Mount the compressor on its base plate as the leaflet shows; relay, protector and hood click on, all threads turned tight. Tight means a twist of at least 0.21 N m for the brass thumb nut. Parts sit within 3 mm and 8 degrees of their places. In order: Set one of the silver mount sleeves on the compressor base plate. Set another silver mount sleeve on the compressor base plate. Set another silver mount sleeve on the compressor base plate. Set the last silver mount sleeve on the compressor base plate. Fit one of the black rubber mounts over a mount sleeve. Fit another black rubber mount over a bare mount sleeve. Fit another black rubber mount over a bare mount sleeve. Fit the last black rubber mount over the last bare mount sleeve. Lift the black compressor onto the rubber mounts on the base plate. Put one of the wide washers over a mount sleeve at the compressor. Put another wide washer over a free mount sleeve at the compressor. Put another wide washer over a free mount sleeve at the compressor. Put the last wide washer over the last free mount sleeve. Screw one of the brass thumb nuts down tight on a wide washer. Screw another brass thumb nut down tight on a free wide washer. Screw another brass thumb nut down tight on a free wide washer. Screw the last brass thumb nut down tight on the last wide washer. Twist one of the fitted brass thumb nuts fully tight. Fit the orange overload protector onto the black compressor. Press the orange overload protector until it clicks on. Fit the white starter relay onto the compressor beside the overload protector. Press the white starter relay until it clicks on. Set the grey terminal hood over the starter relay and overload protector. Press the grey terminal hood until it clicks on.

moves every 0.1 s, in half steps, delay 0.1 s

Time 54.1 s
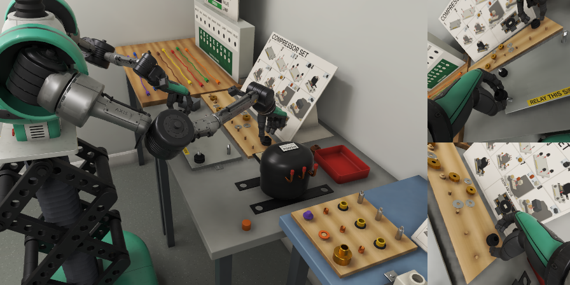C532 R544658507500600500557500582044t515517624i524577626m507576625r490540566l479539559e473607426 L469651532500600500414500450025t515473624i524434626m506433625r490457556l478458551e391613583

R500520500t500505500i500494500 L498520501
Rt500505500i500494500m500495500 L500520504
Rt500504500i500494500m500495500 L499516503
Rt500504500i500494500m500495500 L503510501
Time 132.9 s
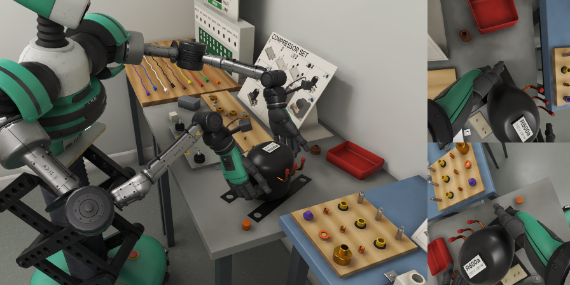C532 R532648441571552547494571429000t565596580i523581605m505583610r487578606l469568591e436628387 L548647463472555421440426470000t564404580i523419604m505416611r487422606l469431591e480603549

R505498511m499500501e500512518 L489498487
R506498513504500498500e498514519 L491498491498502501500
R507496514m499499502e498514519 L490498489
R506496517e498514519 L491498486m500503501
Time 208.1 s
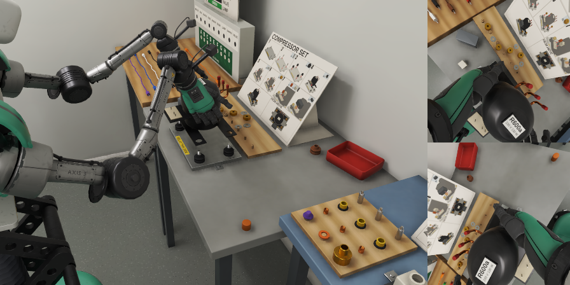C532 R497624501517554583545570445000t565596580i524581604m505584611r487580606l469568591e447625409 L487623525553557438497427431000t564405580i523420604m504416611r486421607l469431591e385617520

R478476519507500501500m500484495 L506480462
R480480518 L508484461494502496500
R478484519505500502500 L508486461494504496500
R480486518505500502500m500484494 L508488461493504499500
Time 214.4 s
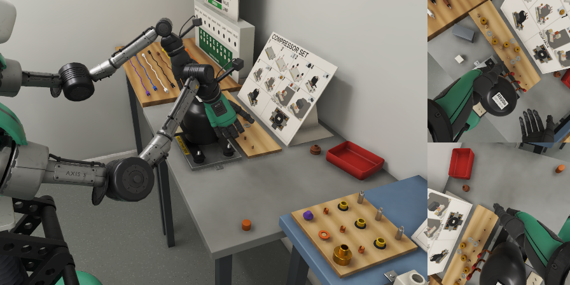C532 R513631493517557581542570442000t565596580i524581604m505584611r487578606l469568591e452621403 L490620518551558436498426432000t564405580i523420604m505418610r487422606l469431591e391613516

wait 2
Lm499498503
R502492499 L503500492
R501474497e478490519 L503482492e503488483
R501454497502500499500e461478534 L503462492496500497500e505470469
R499442498e454462538 L500446496m499499500e505454464
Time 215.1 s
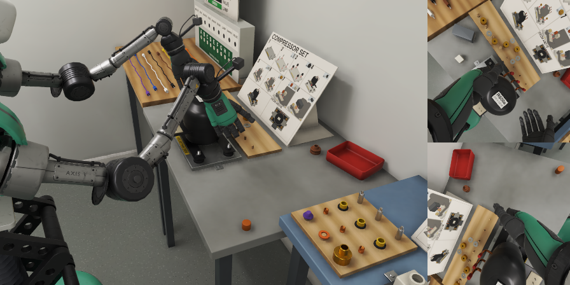C532 R513630492517557581542570442000t565596580i524581604m505584611r487578606l469568591e451621404 L490619518550558435498426433000t564405580i523420604m504416613r487421606l469431591e391612515

R496448497e457456536 L495448498m500500498e507450468
R497456499e460454532 L496456502e507450468
R501472502e460454528 L501470502m501501499e503452470
R503488501498502501500e464468526 L503490501499500503500e503468474
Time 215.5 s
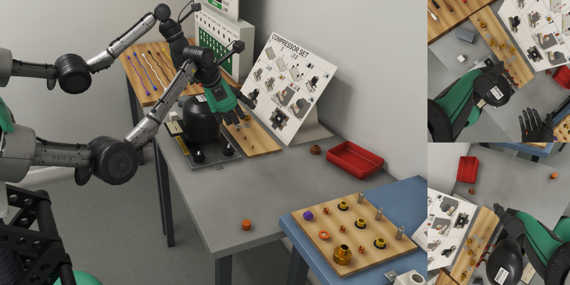C532 R512618492516556581543570443000t565596580i524581604m505584611r487578606l469568591e442612412 L490607517551556435497425434000t564405580i523420604m504415612r487421606l469431591e393602508

R502502499e476488520 Le505488482
L500506500
hold
hold
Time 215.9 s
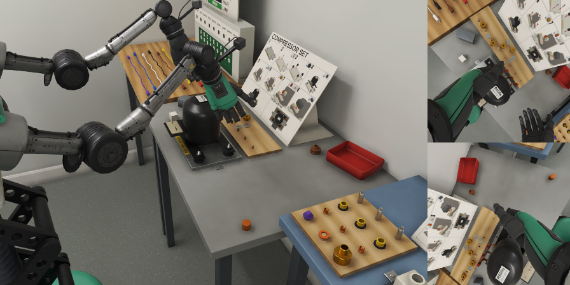C532 R513617492516557581542570442000t565596580i524581604m505584611r487578606l469568591e437608415 L490607517550556435498425434000t564405580i523420604m505416611r487421606l469431591e393598504

hold
B501501500
B505505498
B510509497
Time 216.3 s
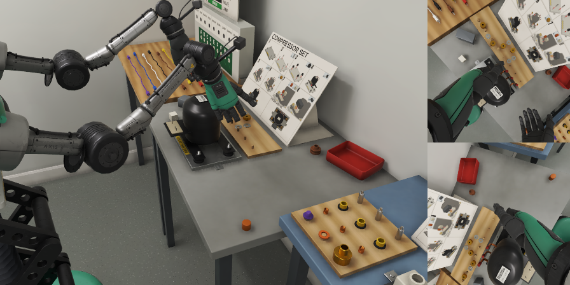C532 R513617492517557581542570442000t565596580i524581604m505584611r487578606l469568591e437608416 L490606517550556435498425434000t564405580i523420604m505416611r487421606l469431591e394598504

B514514495
B518518494
B523522493
B527526492
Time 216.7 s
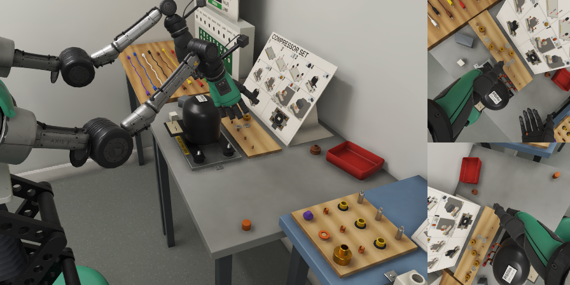C532 R516617497518557581541570442000t565596580i524581604m505584611r487578606l469568591e439608422 L494607523550557434497425434000t564405580i523420604m505416611r487421606l469431591e397598511

B530529490
B532531489
B535533489
B537536488
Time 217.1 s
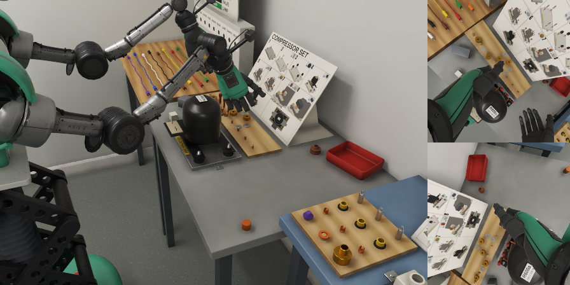C532 R523617509520557580540570441000t565596580i524581604m505584611r487578606l469568591e444608435 L501606535548556433496425434000t564405580i523420604m505416611r487421606l469431591e404598526

B538537487
B539538487
B540538488
B540538488
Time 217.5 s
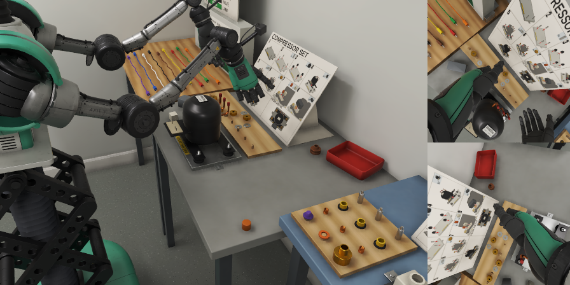C532 R532617524523557579538570439000t565596580i524581604m505584611r487578606l469568591e451608453 L512607551545556431493425434000t564405580i523420604m505416611r487421606l469431591e414598545

R500500500 B538537488
B536535488
B535533488
B533531489
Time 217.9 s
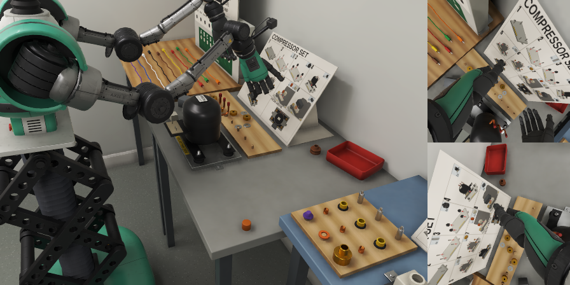C532 R544617541526557578535570438000t565596580i524581604m505584611r487578606l469568591e460608475 L524607568543556429491425435000t564405580i523420604m505416611r487421606l469431591e428598568

B529529491
B526525492
B522521493
B518518494
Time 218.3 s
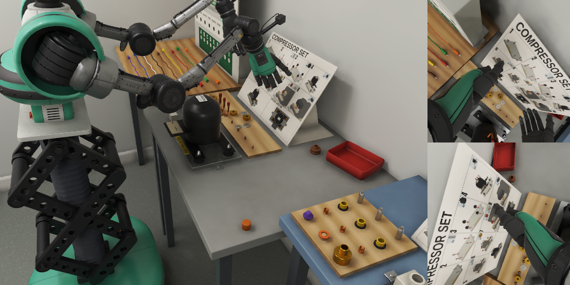C532 R551617551528557578534570437000t565596580i524581604m505584611r487578606l469568591e465608485 L532607579541556428489425435000t564405580i523420604m505416611r487421606l469431591e434598579

B513514496
B509509497
B505504498
hold
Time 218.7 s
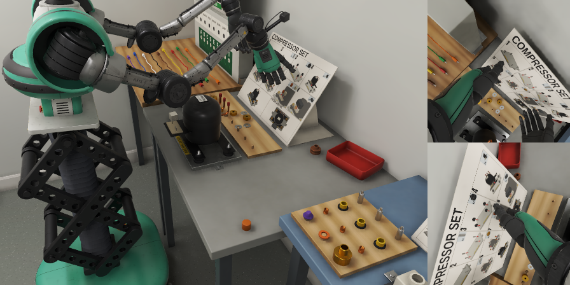C532 R555617557529557577533570436000t565596580i524581604m505584611r487578606l469568591e468608492 L536607585540556428488425435000t564405580i523420604m505416611r487421606l469431591e439598586

hold
hold
hold
hold
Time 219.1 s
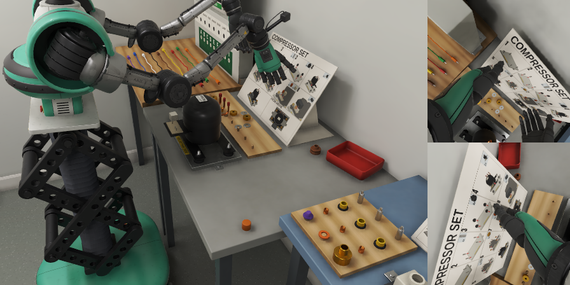C532 R555617556529557577533570437000t565596580i524581604m505584611r487578606l469568591e468608492 L537606584540557428488425435000t564405580i523420604m505416611r487421606l469431591e439598586

hold
hold
hold
hold
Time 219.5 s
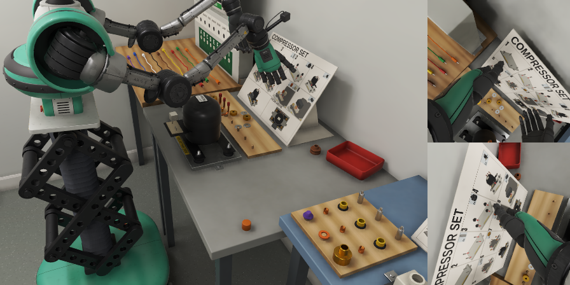C532 R555617556529557577533570436000t565596580i524581604m505584611r487578606l469568591e468608492 L537607584540556428488425435000t564405580i523420604m505416611r487421606l469431591e439598586

R498498501500498500500
R497498504497494499500
R495498504495488498500
R493498508494482496500
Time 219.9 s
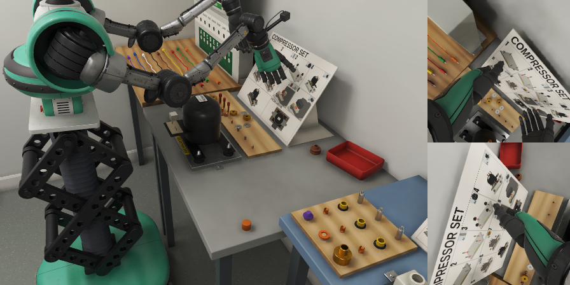C532 R555617557527557577535569437000t565596580i524581604m505584611r487578606l469568591e468608492 L537606584540556428488425435000t564405580i523420604m505416611r487421606l469431591e439598586

R491498509491476495500
R487496511488470494500
R485496511488464494500
R482498513486460493500
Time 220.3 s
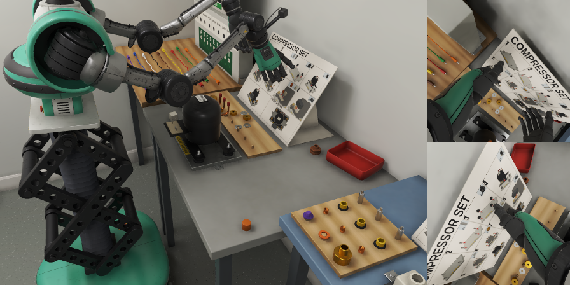C532 R552617559512563577551563441000t565596580i524581604m505584611r487578606l469568591e470607491 L537606584540556428488425435000t564405580i523420604m505416611r487421606l469431591e439598586

R479498512485454492500
R477500513481448489500
R477500511481444489500
R474500510479440488500
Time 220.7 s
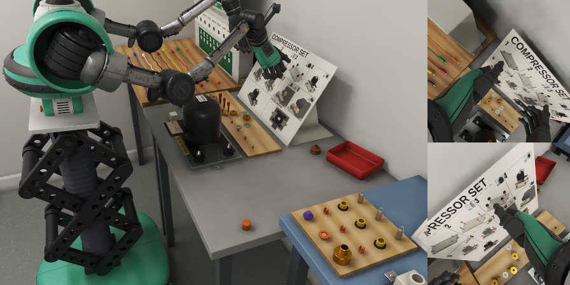C532 R547617561493571570571553454000t565596580i524581604m505584611r487578606l469568591e471606490 L537606584540556428488425435000t564405580i523420604m505416611r487421606l469431591e439598586

R472500507479434488500
R470500503478430486500
R471502499480428485500
R471502496479424484500
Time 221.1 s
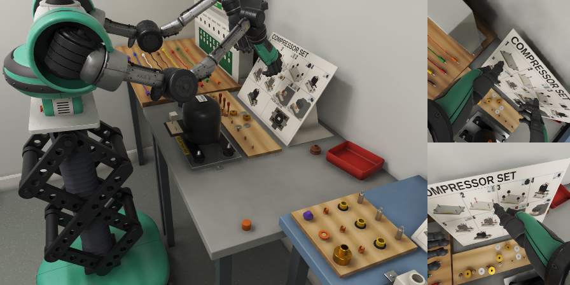C532 R540618561471582549590540485000t565596580i524581604m505584611r487578606l469568591e473603488 L537606584540556428488425435000t564405580i523420604m505416611r487421606l469431591e439598586

R472504493479420484500
R473504491479418484500
R475504485481416483500
R478504482481416483500
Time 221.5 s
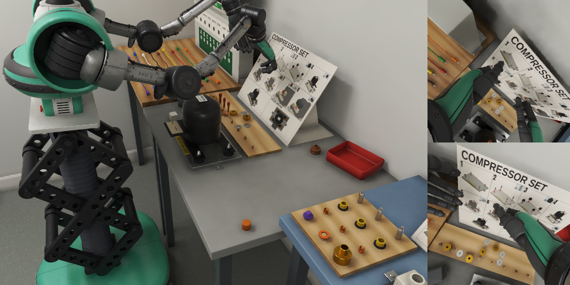C532 R535619559462591516589531533000t565596580i524581604m505584611r487578606l469568591e476601486 L537606584540556428488425435000t564405580i523420604m505416611r487421606l469431591e439598586

R483504479482414482500
R487502477485412483500
R489502477485412483500e515482484
R493502477488414484500e514482482
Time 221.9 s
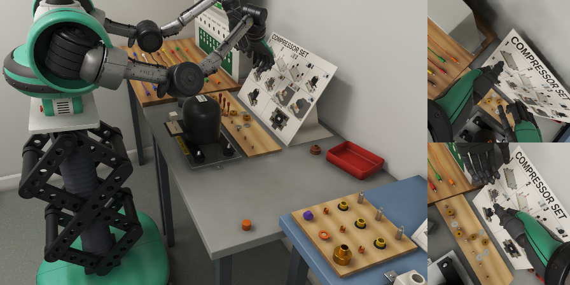C532 R532620553475595484558528577000t565596580i524581604m505584611r487578606l469568591e478598484 L537606584540556428488425435000t564405580i523420604m505416611r487421606l469431591e439598586

R498502477490414485500e513484485
R500502476492416484500e511486486
R503500479495418485500e509486487
R504500480496420487500e509484487
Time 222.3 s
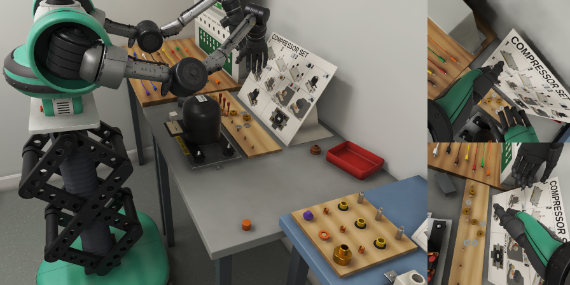C532 R532621548501595470507530595000t565596580i524581604m505584611r487578606l469568591e481595481 L537606584540556428488425435000t564405580i523420604m505416611r487421606l469431591e439598586

R505502482496420487500e510486489
R507500483498424487500e509486487
R507498488501428488500e507486488
R508498489504432489500e506486488
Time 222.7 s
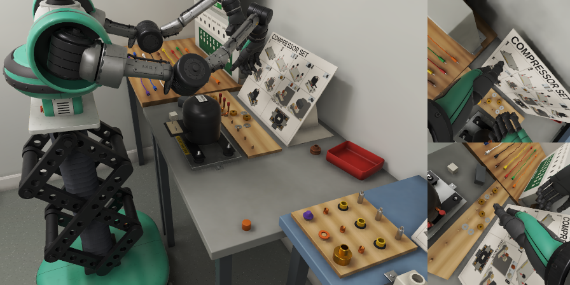C532 R535621544526593476459533585000t565596580i524581604m505584611r487578606l469568591e483592478 L537607584540556428488425435000t564405580i523420604m505416611r487421606l469431591e439598586

R506500490504436489500e506488488
R505498491505440491500e506488490
R505498493505444493500e506488490
R506498495505448493500e505488493
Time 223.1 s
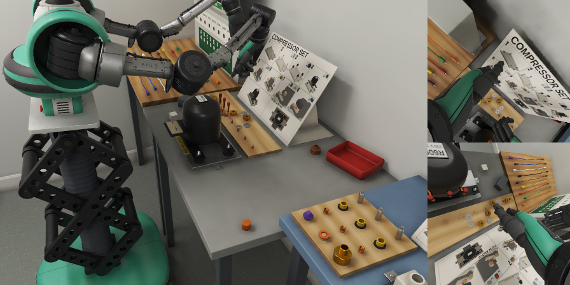C532 R536620543540591494428535560000t565596580i524581604m505584611r487578606l469568591e484590476 L537606584540556428488425435000t564405580i523420604m505416611r487421606l469431591e439598586

R505500496505452493500e504492494
R503496496506458495500
R501498497505464496500
R501498497505470496500e504492494
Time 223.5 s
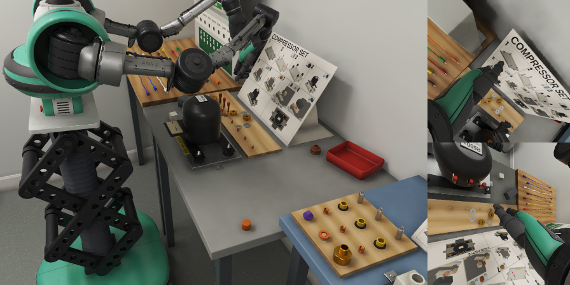C532 R537620543543589512414537535000t565596580i524581604m505584611r487578606l469568591e485588474 L537606584540556428488425435000t564405580i523420604m505416611r487421606l469431591e439598586

R502498499505476496500
R502498499505480497500
R500498500504486498500
R497498499502492499500
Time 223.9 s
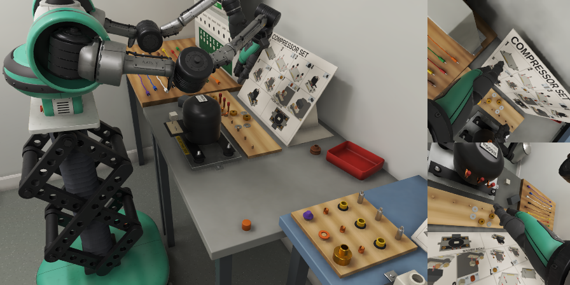C532 R538620543543588523410539521000t565596580i524581604m505584611r487578606l469568591e485587473 L537606584540556428488425435000t564405580i523420604m505416611r487421606l469431591e439598586

hold
R500500500
hold
R500500500
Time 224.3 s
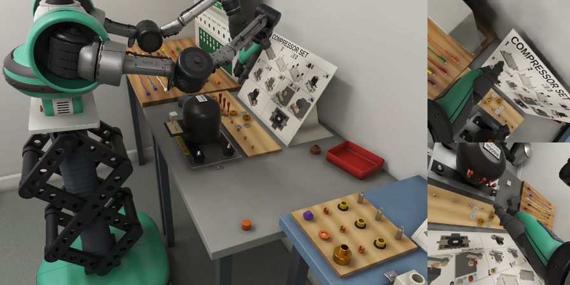C532 R538620543542587524410539519000t565596580i524581604m505584611r487578606l469568591e485587473 L537606584540556428488425435000t564405580i523420604m505416611r487421606l469431591e439598586

hold
Lt504504503i499498504m500501499
Lt512527518i497492514m500510495r500507498l500502500
Lt503559536i495483519m500529485r501520491l502511497
Lt470584541i493479514m501534473r502532476l506523488
Lt446577527i495488505m501526473r503529466l508526475
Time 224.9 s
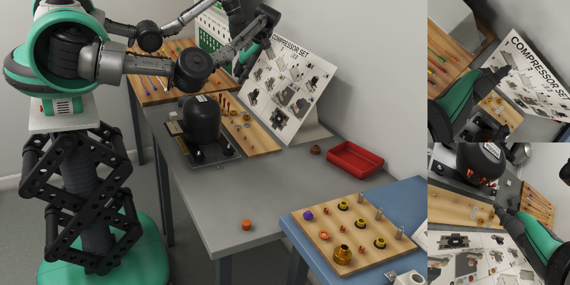C532 R538620543543587524410539519000t565596580i524581604m505584611r487578606l469568591e485587473 L537606584540556428488425435007t574443606i519405622m504436602r488436600l469438589e439598586

Lt449553509i497493500m501512482r502517472l511517474
Lt471527498m501503492
Lt488511497m501502494l502501494
Lr500501498l501500497
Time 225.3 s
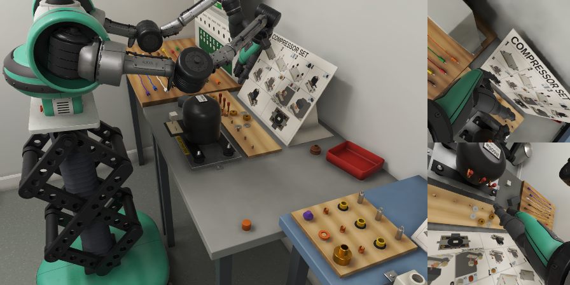C532 R538620543543587524410539519000t565596580i524581604m505584611r487578606l469568591e485587473 L537606584540556428488425435071t518510624i515394624m506455578r490459568l478461562e439598586

Rt504496503i499501504m500498500
Rt512472518i497507514m500491497r500494498l500498500
Rt502441536i495517519m500472487r500480490l502489496
Rt470416541i493521514m501466474r502468475l506477486
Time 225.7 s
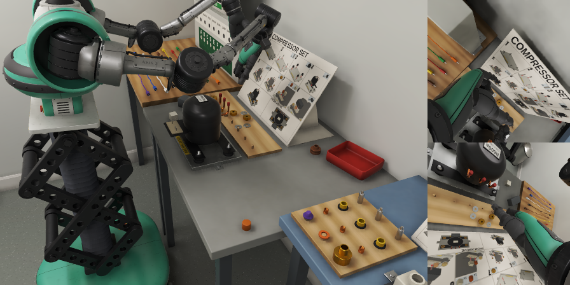C532 R538620543543587524410539519000t573581591i522586615m505578609r487574604l469567591e485587473 L537606584540556428488425435072t516512623i515394624m507456574r490460566l479461560e439598586

Rt446420526i494512506m501473472r503471466l508475475
Rt449448509i497506500r503482475l510483476
Rt471474498r501495487l506494486
Rt488490497m500498494r500499494l503498493
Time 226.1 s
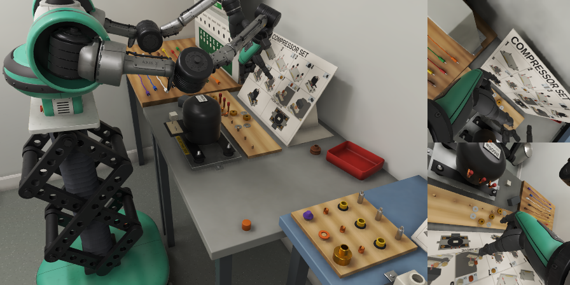C532 R538620543542587524410539519062t528497626i515604624m506546580r490541572l477541568e485587473 L537606584540556428488425435072t516512623i515394624m507456574r490460566l479461560e439598586

Rt495496499l502500496 Lt499495501i500501500
R499498498501504502500l501500497 L499504498502504499500t500489501i500506502
R502498495500512504500 L500508496505512496500t500486501i500511502e492504515
R505500491502522508500 L498516492510520493500t500487497i500515499e487506524
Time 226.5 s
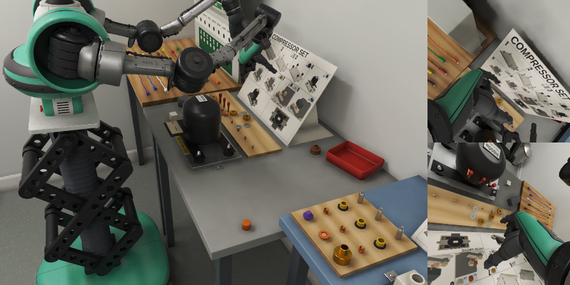C532 R538620543542588523410538521071t515487623i515604624m506544575r490540566l479539560e485587473 L537607584539557427486426435062t515504624i515397625m507456574r490460566l479461560e438598587

R506500490503530510500 L497520490514528491500t500489491i500512497e484506527
R506498488503534512500 L497524488515532490500t500487483i500510490e485506525
R505498487503536512500 L497524488515534489500i500511484e484506523
R505498487503536512500 L498524487515534489500t500491490i501511486e486504522
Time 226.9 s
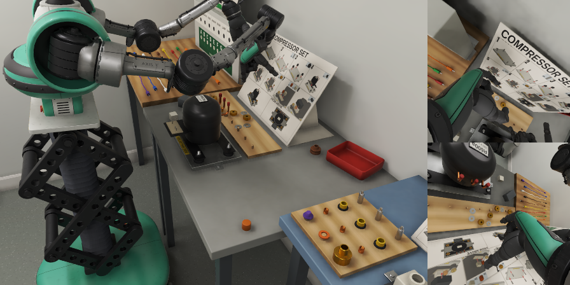C532 R539620541540590517413532538071t515488623i515604624m506544575r490540566l479539560e485588471 L536611582529561427471433432039t516489616i515414621m507456574r490460566l479461560e436599591

R506498488503536512500 L498524487516532488500t500496497i501508492e486502522
R507500488504536513500 L498526487516532488500t501497499i501503498e488504517
R507498488506536513500 L497524488515532489500
R507500486503536512500 L497526488515532489500t500495499i501505499m500500498r500500498l500500499
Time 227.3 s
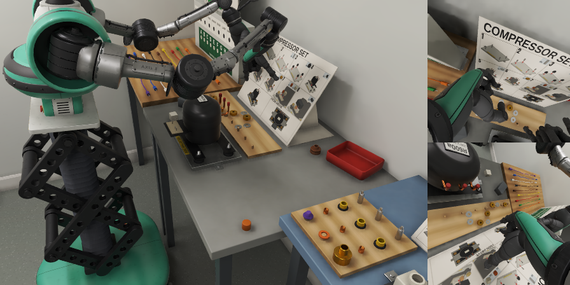C532 R540620538535593509423523560071t515488623i515604624m506544575r490540566l479539560e485590468 L535617579517568428450444435026t516481607i516426608m507456574r490460566l479461560e434600595

R507498486503534512500 L498524486515534489500t500499500i500501500m500501500r500499500l500501500
R507498486503534512500e500506478 L498524486515534490500t500497499i500505499m500501499r500500499l500500499
R505498487503536512500 L498524486517532490500t500501500i499498500m500500501r500500501l500500501
R507498488503536512500 L498524486516532488500
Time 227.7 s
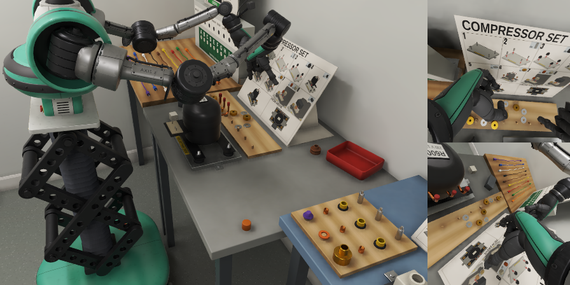C532 R541620535528596504439515578071t515488623i515604624m506544575r490540566l479539560e485592464 L534622577506574433431455444021t517479606i517428607m507457574r490460566l479461559e432602596

R507498488503536512500 L498524486515532489500
R507500488503536512500 L498526486515532489500
R507500486503536512500 L497526484515534489500
R507500486504534513500 L498524486516534488500
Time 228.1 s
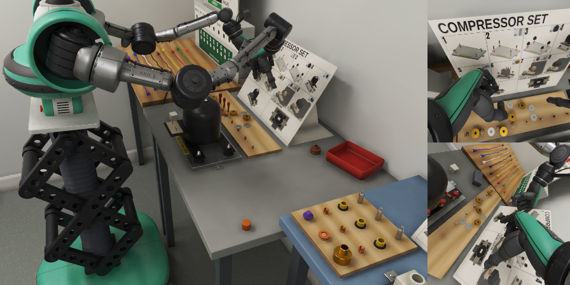C532 R542620532520598499461509592071t515488623i515604624m506544575r490540566l479539560e485594461 L534628574498581442416467457023t516479606i516426607m507456574r490460566l478461560e431604595

R507498486506534513500 L496524487517532490500
R507498486503536512500 L495524485515532489500
R507500486503536512500 L495524485515532489500
R507498486503536512500 L495526485515532489500
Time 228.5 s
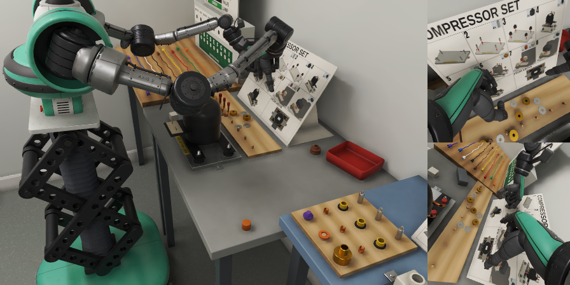C532 R543620529511599499485503599071t515488623i515604624m506544575r490540566l479539560e484596457 L533633572492588453405478476023t516479606i516426607m507456574r490460566l478461560e431605595

R507500486503534512500 L495526485515532490500
R506500488503530510500 L497524484515534489500
R505498491502524508500 L497524484515534489500
R504498494502514504500 L495524485516532488500
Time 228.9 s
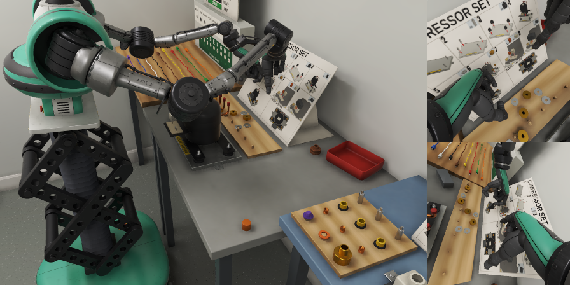C532 R544620527502600499509500600071t515488623i515604624m506544575r490540566l479539560e483599453 L532639569490593465401488497023t516479606i516426607m507456574r490460566l478461560e430607594

R501500497 L495524485516532488500
R499500498500500500500 L495526485515532489500
L495526485515532490500
L495526485515532490500
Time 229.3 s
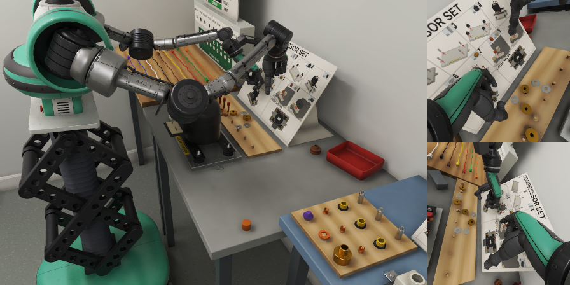C532 R545620526500600500515500599071t515488623i515604624m506544575r490540566l479539560e483599452 L531645566491598480403496522023t516479606i516426607m507456574r490460566l478461560e429609593

L495526485516534488500
L493526486515534489500
L493524486515532489500
L494522487514528491500
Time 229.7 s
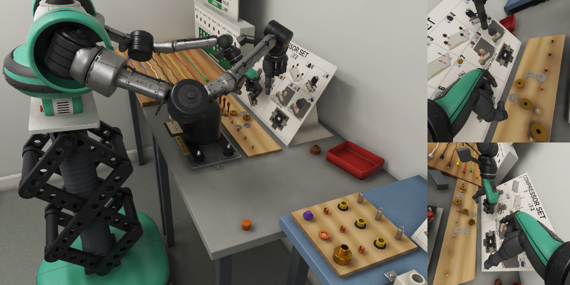C532 R545620526500600500515500599071t515488623i515604624m506544575r490540566l479539560e483599452 L530651563496600493410499545023t516479606i516426607m507456574r490460566l478461560e429610592

L496516491510522493500
L497508495506512495500
hold
L500500500500500500500
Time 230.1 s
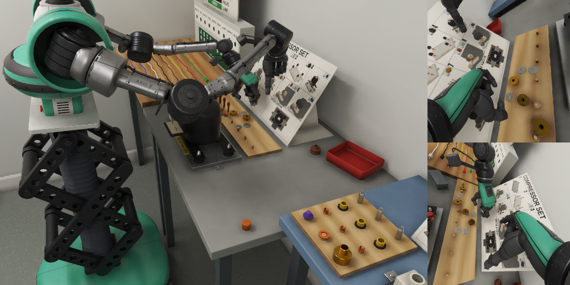C532 R545620526500600500515500599071t515488623i515604624m506544575r490540566l479539560e483599452 L530654562500600500417500556023t516479606i516426607m507456574r490460566l478461560e429611592

hold
hold
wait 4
R498500501 L497500499
L497502499
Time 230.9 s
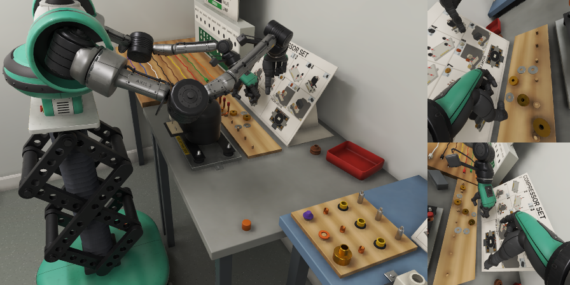C532 R545620526500600500515500599071t515488623i515604624m506544575r490540566l479539560e483599452 L530654562500600500417500556023t516479606i516426607m507456574r490460566l478461560e429611592

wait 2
L500498500
hold
L500508500
L500524500
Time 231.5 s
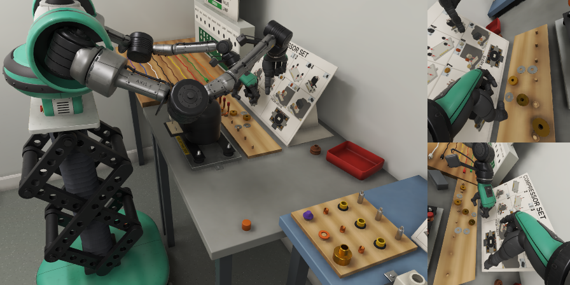C532 R545620526500600500515500599071t515488623i515604624m506544575r490540566l479539560e483599452 L529654562500600500417500556023t516479606i516426607m507456574r490460566l478461560e429611592

L499540498
L499548498
L499546498
L498540501
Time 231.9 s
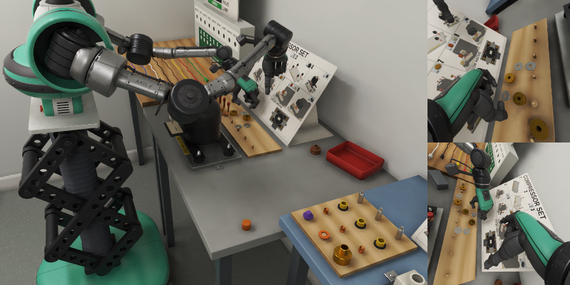C532 R545620526500600500515500599071t515488623i515604624m506544575r490540566l479539560e483599452 L529661562500600500417500556023t516479606i516426607m507456574r490460566l478461560e428612590

L498526501
L500516500
L500508500
Li500500501
